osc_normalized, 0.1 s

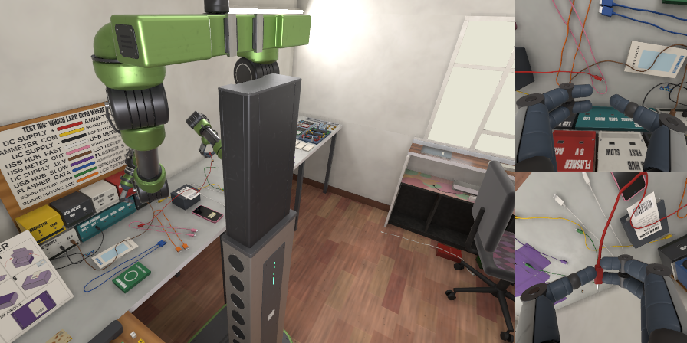R 503 -349 1065, 14 -4 -99, 39 92 1, 4, tips 0 -14 128, 12 7 130, -12 7 131. L 551 78 978, 0 -1 -100, -1 100 -1, 21, tips 0 20 129, 12 -19 131, -12 -19 130. Base. Camera -526 553 1757, 53 -68 -50, -78 -62 2

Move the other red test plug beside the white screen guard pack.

[-0.004, -0.001, 0.001, 0.000, 0.000, 0.000, 1.00, 0.000, 0.000, 0.000, 0.000, 0.000, 0.000, 0.000, 0.000, 0.000, -0.004, -0.001, 0.002, 0.000, 0.000, 0.000, 0.66, 0.000, 0.000, 0.000, 0.000, 0.000, 0.000, 0.000, 0.000, 0.000, 0.003, -0.011, -0.056]
